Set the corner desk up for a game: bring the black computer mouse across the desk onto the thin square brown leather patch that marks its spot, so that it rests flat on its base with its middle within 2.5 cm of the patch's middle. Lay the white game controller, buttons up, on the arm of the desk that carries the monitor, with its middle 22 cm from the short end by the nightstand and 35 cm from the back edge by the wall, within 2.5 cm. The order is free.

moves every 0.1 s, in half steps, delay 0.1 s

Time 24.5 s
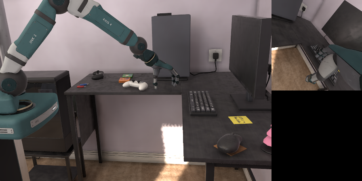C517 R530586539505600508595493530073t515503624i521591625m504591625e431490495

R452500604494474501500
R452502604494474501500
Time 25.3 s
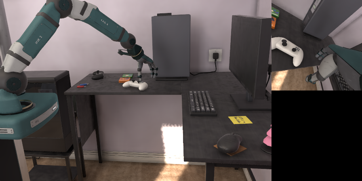C517 R510587581502600500577498564073t515503624i521591625m504591625e428494511

R451502600498478498500
R456504586498482498500
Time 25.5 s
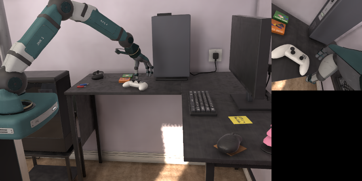C517 R505587592502600498571500570073t515503624i521591625m504591625e427496516

R466506564500486500500
R481504537
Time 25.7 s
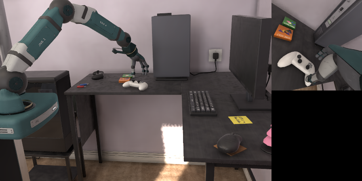C517 R501588601503600497566500575073t515503624i521591625m504591625e427499520

hold
R498498502500500500500
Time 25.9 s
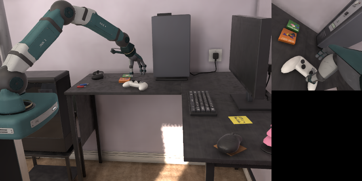C517 R498588605503600497564500577073t515503624i521591625m504591625e426501523

hold
hold
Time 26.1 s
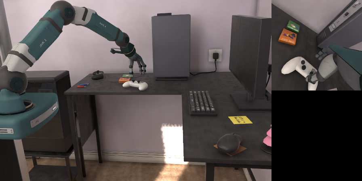C517 R498588606503600497564500577073t515503624i521591625m504591625e426501523

R500526498
R502552498i500499500
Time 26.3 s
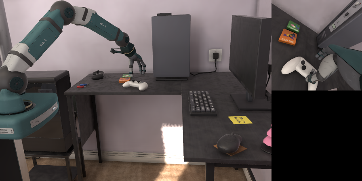C517 R498588606503600497564500577073t515503624i521591625m504591625e426501523

R502562500t500507500i500495500m500497500
R500554500t500505500m500495500
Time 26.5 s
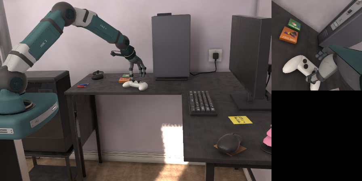C517 R498594606503600497564500577073t515503624i521591625m504591625e428503524

R498542498t500505500i500496500m500495500
R500528500t500504500i500496500m500498500
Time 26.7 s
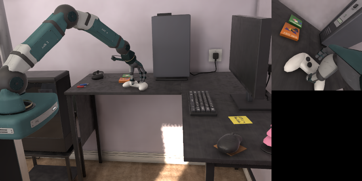C517 R498600606503600497564501577066t515507624i521587625m504589625e429505525

R500514500t500514499i500490500m500496500
Rt500504500i500496500m500498500
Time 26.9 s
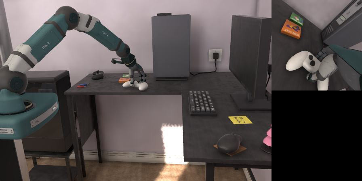C517 R498603606503600497564500577062t515509624i521585625m504586625e430506526

R500500498t500497500i500502500m500499500
Rt500496500i500500501m500495500
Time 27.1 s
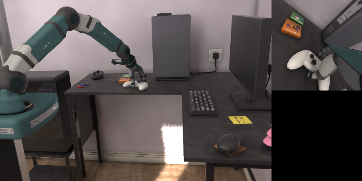C517 R498604606503600497564500577052t515515624i521580625m504584625e430507526

Ri500499500
Ri500500499m500495500
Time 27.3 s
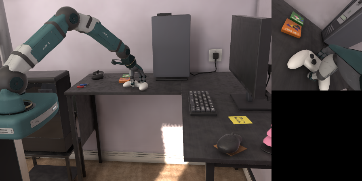C517 R498604605503600497564500577057t515511624i521583626m504584625e430506526

Rt500501500i500500499m501500500
Rt500511499i500494499m500498499
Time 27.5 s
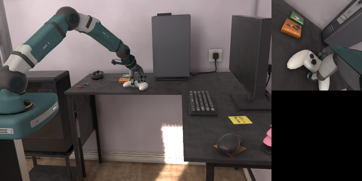C517 R498604606503600497564500577055t515511624i521581625m504580625e430506526

Rt501521497i500486499m500494499
Rt502529494i499481497m500490498
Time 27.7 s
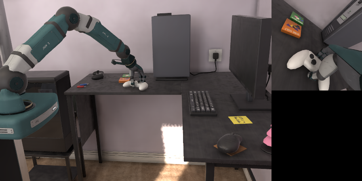C517 R498604605503600497564500577049t515515624i521579625m504580625e430506526

hold
Rt502527494i499481497m500489498
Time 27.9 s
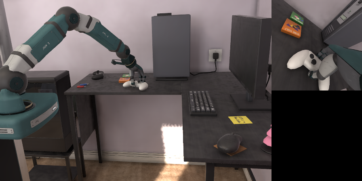C517 R498604606503600497564500577047t515517624i521578625m504578625e430506526

hold
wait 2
R502476498
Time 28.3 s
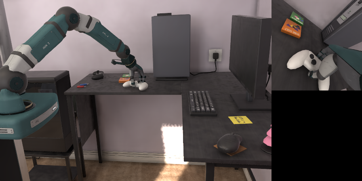C517 R498604606503600497564500577047t515516624i521577625m504578625e430506526

R503450493
R513428473500504500500
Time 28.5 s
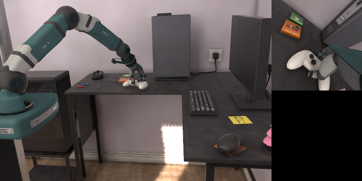C517 R499601605503600497564500577047t515516624i521577625m504578625e429506526

R526424448500510500500
R539444423500514500500
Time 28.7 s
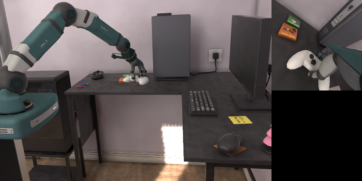C517 R500593602503600497565500576047t515516624i521577625m504578625e428502523

R544470407500516500500
R549490402500518500500
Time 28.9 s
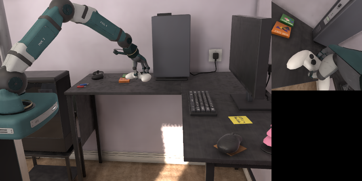C517 R505588593503600497569500572047t515516624i521577625m504578625e427498518

R551496400500518500500
R551498398498518500500
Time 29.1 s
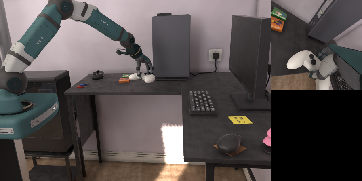C517 R510587583503600497574500567047t515516624i521577625m504577625e428495513

R550498396498518500500
R550500396500520500500
